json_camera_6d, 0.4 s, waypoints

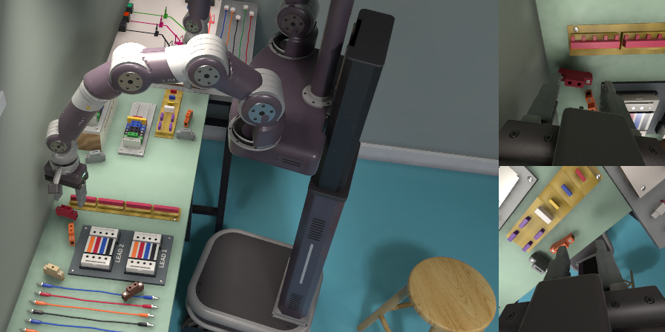R -177 -265 1972, -11 69 72, 59 -54 61, 37. L -471 83 1664, -11 69 72, 96 27 -12, 56. Base. Camera 1378, 11 -69 -72
{"right": {"position": [-0.177, -0.265, 1.972], "rotation": [-0.802, -0.488, 0.343, 0.586, -0.538, 0.606], "gripper": 0.037}, "left": {"position": [-0.471, 0.083, 1.664], "rotation": [0.274, -0.676, 0.684, 0.956, 0.269, -0.117], "gripper": 0.056}, "base": [0.000, 0.000, 0.000]}

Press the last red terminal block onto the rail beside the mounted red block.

{"right": {"position": [-0.177, -0.265, 1.972], "rotation": [-0.802, -0.488, 0.343, 0.586, -0.537, 0.606], "gripper": 0.037}, "left": {"position": [-0.474, 0.104, 1.685], "rotation": [0.266, -0.680, 0.683, 0.958, 0.268, -0.107], "gripper": 0.056}, "base": [0.000, 0.000, 0.000]}
